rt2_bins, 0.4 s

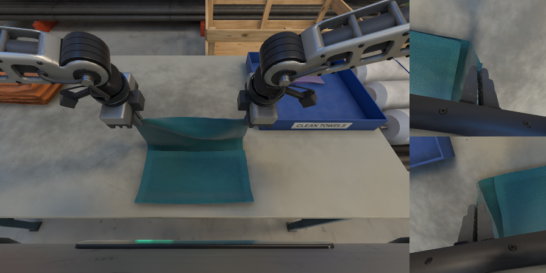R 396 -118 975, 21 0 -98, -98 0 -21, 3. L 395 179 975, 21 0 -98, 98 1 21, 4. Base. Head 0 57. Camera 109 0 1340, 54 0 -84, 0 -100 0

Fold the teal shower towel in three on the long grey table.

0 125 128 130 128 127 128 255 126 128 130 128 126 128 250 128 128 128 128 128
